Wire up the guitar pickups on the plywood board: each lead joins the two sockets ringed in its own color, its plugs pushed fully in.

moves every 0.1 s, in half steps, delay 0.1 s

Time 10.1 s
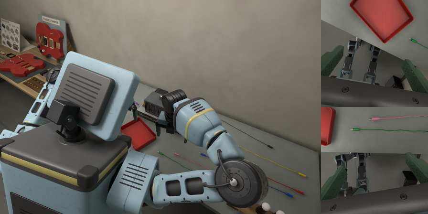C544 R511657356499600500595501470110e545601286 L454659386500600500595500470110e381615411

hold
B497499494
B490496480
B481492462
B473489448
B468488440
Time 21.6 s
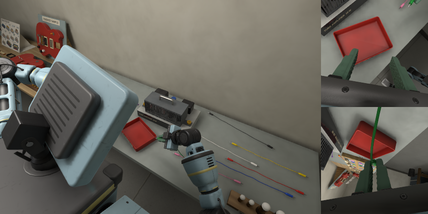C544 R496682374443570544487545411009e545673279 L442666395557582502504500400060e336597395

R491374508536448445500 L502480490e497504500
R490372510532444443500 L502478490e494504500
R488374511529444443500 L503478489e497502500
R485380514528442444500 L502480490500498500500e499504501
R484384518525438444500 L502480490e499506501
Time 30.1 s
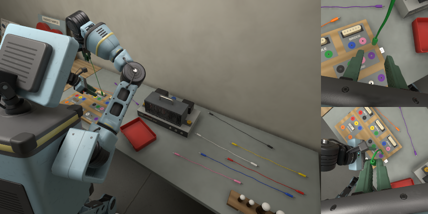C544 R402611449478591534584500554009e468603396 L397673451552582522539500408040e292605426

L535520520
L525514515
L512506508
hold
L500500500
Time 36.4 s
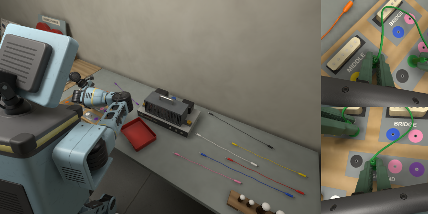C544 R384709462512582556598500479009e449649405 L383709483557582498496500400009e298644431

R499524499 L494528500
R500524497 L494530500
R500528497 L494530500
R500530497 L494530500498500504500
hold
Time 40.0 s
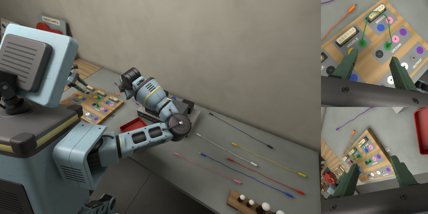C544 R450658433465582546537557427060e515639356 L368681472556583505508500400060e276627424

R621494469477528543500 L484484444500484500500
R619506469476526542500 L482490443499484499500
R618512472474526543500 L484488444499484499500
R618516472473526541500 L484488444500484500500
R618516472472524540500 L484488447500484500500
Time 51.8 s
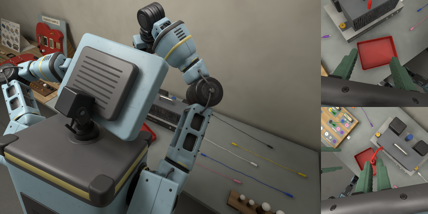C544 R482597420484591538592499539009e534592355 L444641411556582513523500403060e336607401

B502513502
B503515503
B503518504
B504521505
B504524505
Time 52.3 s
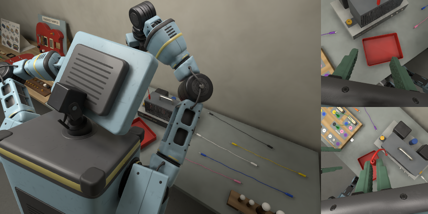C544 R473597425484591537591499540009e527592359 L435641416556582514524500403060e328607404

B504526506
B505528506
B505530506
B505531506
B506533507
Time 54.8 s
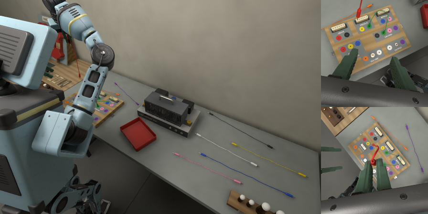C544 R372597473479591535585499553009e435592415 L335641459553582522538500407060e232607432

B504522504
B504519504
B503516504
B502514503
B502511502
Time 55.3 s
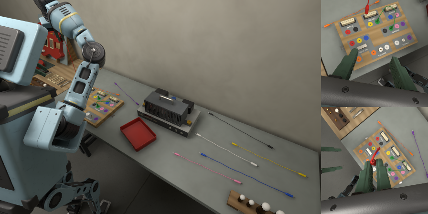C544 R360597477479591534584499554009e423592421 L323641463553582522539500408060e220607434

B501508502
B501505501
hold
hold
hold
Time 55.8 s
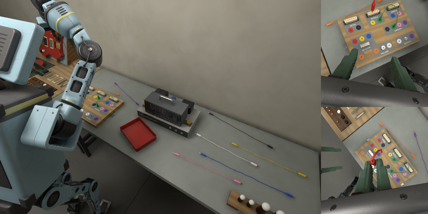C544 R356597479478591534584499554009e419592423 L320641464553582523540500408060e216607435

hold
hold
hold
hold
hold
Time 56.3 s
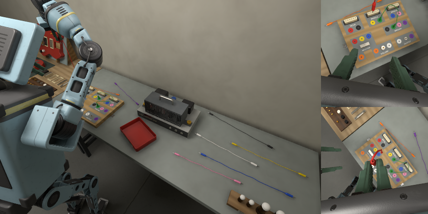C544 R357597479478591534584499554009e419592423 L320641464553582523540500408060e216607435

hold
hold
L525516515500500500490
L553532533
L579548550
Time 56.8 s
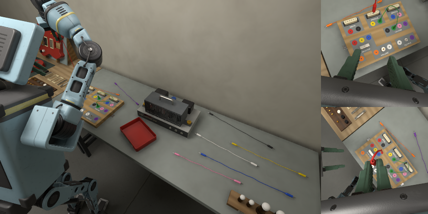C544 R356597478478591534584499554009e419592423 L324643466553582523539500408050e218607436

L593556559500500500490
L597560560e597504563
L594556557e594504554
L580546548501498499500
L562538538
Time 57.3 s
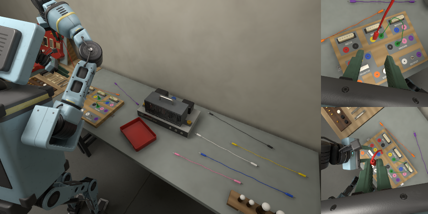C544 R357597479478591534584499554009e419592423 L348658480552582522539500408040e240607452

L546524529
L532518520
L517510509
hold
L500500500
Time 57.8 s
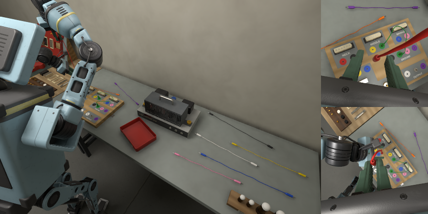C544 R357597479478591534584499554009e419593423 L357663486553582523540500408040e252610457

hold
L500500500500500500460
L500500500
hold
hold
hold
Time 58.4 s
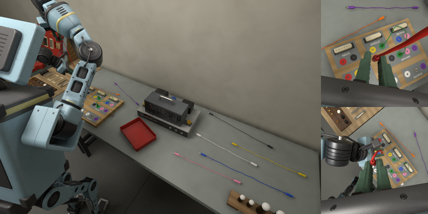C544 R357597479478591534584499554009e419593423 L358663486553582523540500408010e252610458

hold
R499504501 L499502501
R494530514501502501500 L491508503
R488562528506502503500 L483518505500502500500
R481594542507504504500 L476526509500504500500
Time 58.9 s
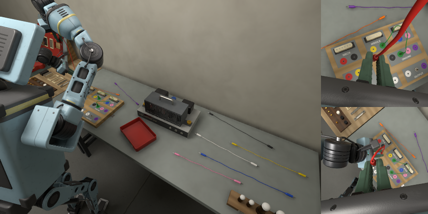C544 R356600479478591535584499554009e420594424 L357664486553582523540500408009e252611457

R477610549507504504500e518562522 L470532512500504500500e487512498
R475620553507504504500e513566520 L464536514500504500500e470520495
R477620552508504506500e508570520 L458538514500504500500e465528494
R474622551508504506500e504574519 L457546513500504500500e466530493
R474622551508504506500e501574516 L457548515500504500500
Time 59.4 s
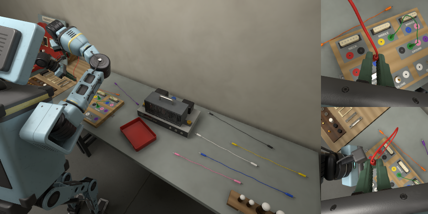C544 R351629492476588542586499551009e423611430 L348673489554582521537500407009e244616456

R477618549508504506500e494568514 L460544516500504500500
R480616546508504506500e494568511 L463546513500504500500
R483608538507504504500e491562508 L468544510501504501500
R488610528504504504500e491562505 L473548509
R491600519e493554501 L478542509500502500500
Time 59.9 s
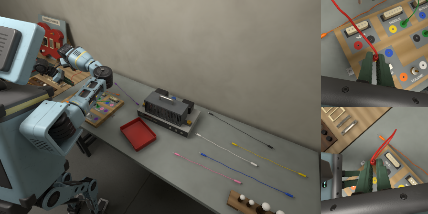C544 R344664505473583549588500548009e422630433 L337687493554582519532500405009e237624455

R494596514e496552498 L481542506
R497592508501500501500e499550499 L489542502
R498586504e499546496 L496540501
R501580501e497542494 L501534501
R501578501e496540496 L500530500
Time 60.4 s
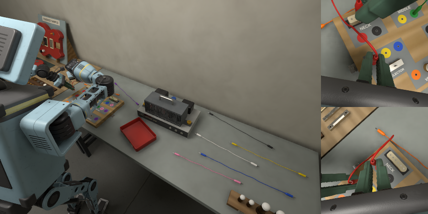C544 R343689507472582550588500548009e420643433 L334697494554582518532500405009e235630454

R500570500 L500526500
R500552500 L500518500
R500526500 L500508500
hold
hold
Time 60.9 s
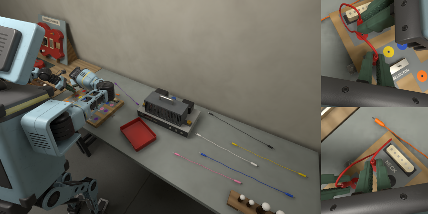C544 R343702507472582550588500548009e419652432 L334702494554582518532500405009e236632455

hold
R501504499 L501504499501500499500
R501510499 L503508497502500496500
R503516497499502499500 L503512494502500496500
R503516497 L503514494502500496500
R501516499 L503516497
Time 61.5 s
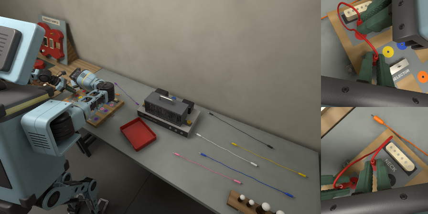C544 R344705507473582550588500547009e419653432 L335704493556580519532500405009e236634455

R500514500 L500514500
R500514500 L500512500
R500512500 L500512500
R501510499
R501506501
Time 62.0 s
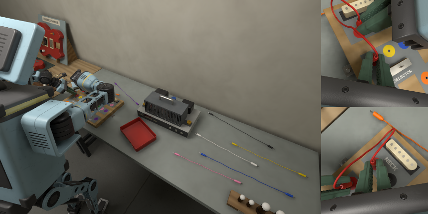C544 R343708506473582550588500547009e419655431 L335707493557580519532500405009e236636455

hold
hold
R501508501 L500510500
R503516500 L497518500
R503520500 L497522500
R503522500 L497522500
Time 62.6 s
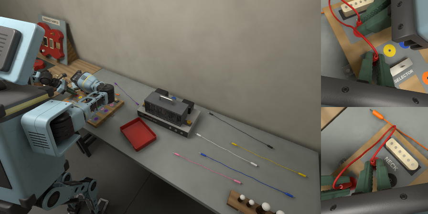C544 R343709506473582550588500548009e419656431 L335708493557579519532500405009e236637455

R503526500 L497526500
R503526497 L497528500
R503528497 L496528498
R504530499 L496530498e506504503
hold
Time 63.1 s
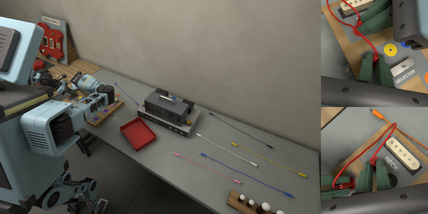C544 R343710506472581552588500547009e419657431 L335710493559579520532501405009e236638454

hold
R501516499 L497516500
R501506499 L500504500
R500502500 L500502500
R500502500496500498512 L500502500500500503512
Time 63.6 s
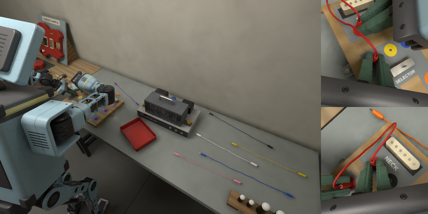C544 R343711506472581551588500547009e419657431 L335710493558579520532500405009e236637455

hold
L500500500
hold
R500498497e501490501
R503490492 L497496500
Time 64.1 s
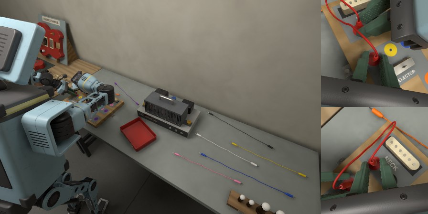C544 R344711506473582550588500547021e419657431 L335710493557580520532500405021e236637455

R508478488 L496494498
R512464481 L494492497
R514448474 L493490496
R515428469 L490486495
R522410468500498497539 L487484495
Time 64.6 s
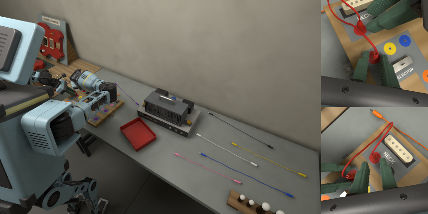C544 R345704503473582550588500547021e424652430 L334708493557580520532501405021e235636454

R548412466498496489500e544438492 L487482495
R576426465492494480500e552432485 L487480495
R607448466487490468500 L487474495
R626470468483486461500 L486472494
R636478470482484460500 L486464494
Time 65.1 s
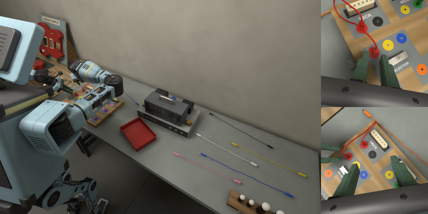C544 R362682493483587545585490551060e437637427 L330702491557580520532501405021e231633452

R638478470479486460500e551456466 L485458495
R640478468479486460500e545456466 L485456492
R640478468477484461500e542464466 L485456492499500499539
R638478470476484462500e538468465 L486456488e482476487
R638480470475486461500e534472466 L485458487499500501500
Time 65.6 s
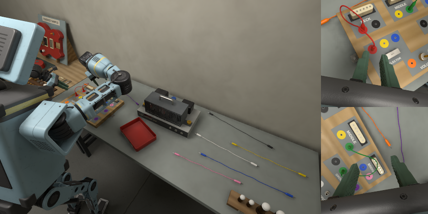C544 R398675485511595528570473566060e450626418 L326691490557580520532500405027e225629448

R640476471476486462500e530474467 L485454481
R638480470474484464500e528480468 L485458475499498501500
R638478470472484464500e527480467 L485456473499496501500
R638478470470486465500e522484471 L486460467499496501500
R637476471472488466500e519478471 L486458464500496503500
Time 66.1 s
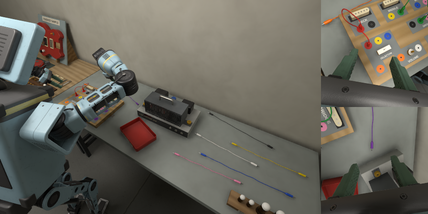C544 R435669476540591509550470582060e459620408 L322679484556580520534500406060e220623443

R638478470472488466500e515468472 L486462464500494503500
R637476471470488468500e514474474 L487464466
R636476470467488468500e514486476 L488466467499496501500
R634478471469490469500e513494479 L490470471499496501500
R630480472470490471500e513498479 L491476476
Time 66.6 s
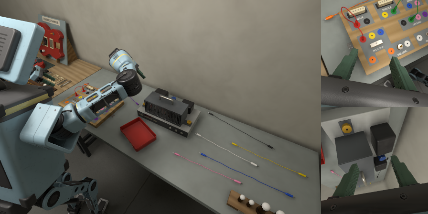C544 R469663469563578493534481592060e463614400 L318669476554581522537501407060e215618438

R617480476471492475500e509500486 L492478480500498500500
R594484481475494479500e506500489 L494482484
R556494489485496487500e503500494 L496492490499498501500
hold
hold
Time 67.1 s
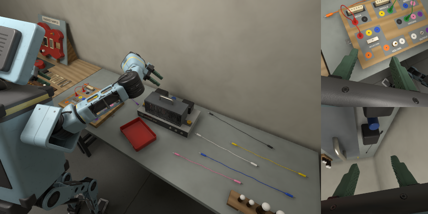C544 R499658461579558480525501597060e466614397 L316663470553582523540500408060e212617435

hold
hold
hold
hold
R500502500
hold
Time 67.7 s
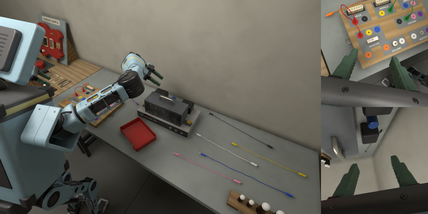C544 R499657462580557480524500597060e466614397 L316663470552582523540500408060e212617435

hold
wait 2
B501497499
B501494498
B502491496
R503502500 B502489495
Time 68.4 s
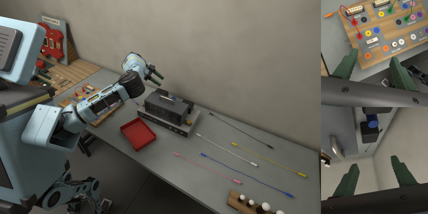C544 R501658461580557480525500597060e467614396 L318663470553582523540500408060e214617435

B503487494
B504484494
B504481492
B504478491
B505476490
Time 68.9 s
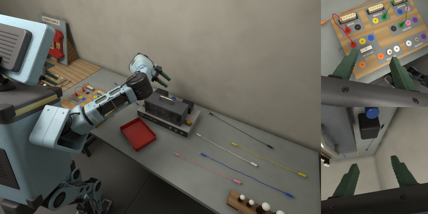C544 R512658457579557478527500596060e476614393 L329663471553582521537500407060e224617438

B506474490
B506472488
B506470487
B507468487
B507467487
